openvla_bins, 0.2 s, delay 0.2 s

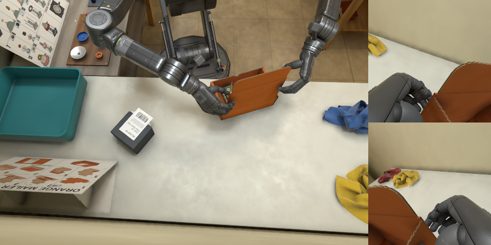R 157 -84 869, 79 -7 61, 30 91 -28, 28, tips 13 24 125, 21 68 125, 4 66 125, -13 68 121, -27 70 109. L 339 -140 883, -77 41 49, -30 -91 28, 31, tips 14 -21 124, 21 -68 125, 4 -67 125, -13 -67 122, -27 -70 109. Base. Camera 1709, -4 -38 -93

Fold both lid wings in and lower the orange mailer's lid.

130 129 128 128 128 128 60 128 127 128 128 126 128 128 131 128 128 126 128 128 126 128 128 130 128 128 128 128 66 128 128 128 128 130 128 128 130 128 128 131 128 128 131 128 128 128 128
